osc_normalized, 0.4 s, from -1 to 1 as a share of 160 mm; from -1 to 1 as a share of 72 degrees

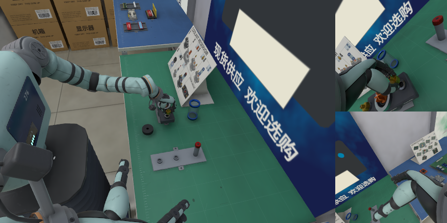R 363 -304 528, 44 75 -48, 71 -63 -33, 81, tips 13 -10 103, 18 89 104, 3 90 105. L 510 206 103, 0 0 -100, -99 -17 0, 16, tips 13 -26 104, 20 -55 105, 6 -53 104. Base. Camera 352 -412 801, 17 65 -74, 98 -22 3

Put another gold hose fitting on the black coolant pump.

[0.000, 0.000, 0.000, 0.000, 0.000, 0.000, -1.00, 0.000, 0.000, 0.000, 0.000, 0.000, 0.000, 0.000, 0.000, 0.000, -0.018, -0.005, -0.008, 0.000, 0.000, 0.000, 0.98, 0.000, 0.000, 0.000, 0.000, 0.000, 0.000, 0.000, 0.000, 0.000, 0.000, 0.000, 0.000]
